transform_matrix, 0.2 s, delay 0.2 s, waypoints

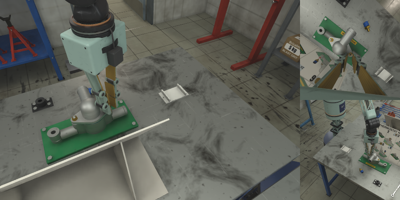R 839 -528 96, 0 0 -100, -86 -50 0, 20. Camera 923 -121 538, -33 -60 -73, -88 47 2
matrix: 0.503 -0.864 -0.001 0.839 -0.864 -0.503 -0.001 -0.528 0.000 0.001 -1.000 0.096; gripper: 0.020

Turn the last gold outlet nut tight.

matrix: 0.873 -0.487 0.000 0.836 -0.487 -0.873 -0.003 -0.533 0.001 0.003 -1.000 0.097
